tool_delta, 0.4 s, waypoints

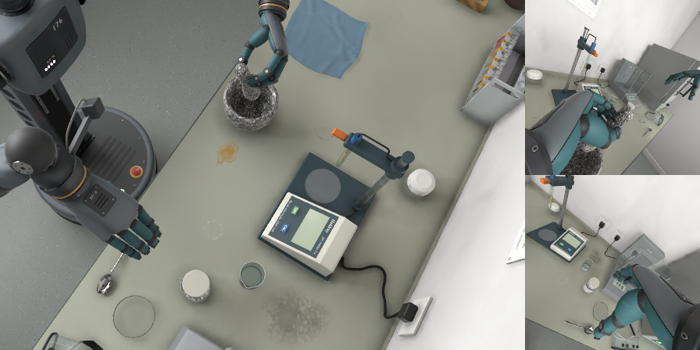R -139 877 209, 0 100 0, 86 0 -51, 96, tips 15 -12 123, 21 106 124, 4 106 125, -13 107 122, -28 104 102. L 66 982 545, -65 37 -66, -67 11 73, 21, tips 15 -31 123, 20 -67 125, 4 -68 125, -13 -66 121, -28 -66 109. Camera 1205, 10 94 31, 99 -10 0

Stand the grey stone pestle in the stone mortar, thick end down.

R500500500500500500500 L458507521500497504485t503475490i500515495m500508497r500502499l500500500
